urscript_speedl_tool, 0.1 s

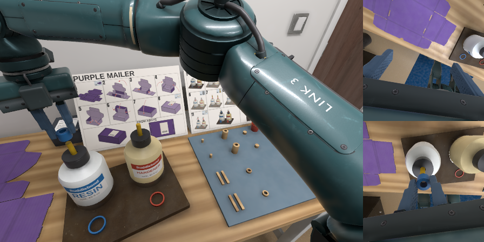R -256 223 270, 0 100 0, 86 0 52, 25. L -542 64 133, 0 100 0, 88 0 47, 110. Base. Head -19 36. Camera 487, 0 59 80, 100 0 0

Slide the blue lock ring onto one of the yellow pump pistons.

speedl(in_tool([0.015, -0.003, 0.010, 0.00, 0.00, 0.00]), a=5) # right
rq_move(212) # right
speedl(in_tool([0.000, 0.000, 0.000, 0.00, 0.00, 0.00]), a=5) # left
rq_move(0) # left
set_base([0.000, 0.000, 0.00])
set_head([0.00, 0.00])
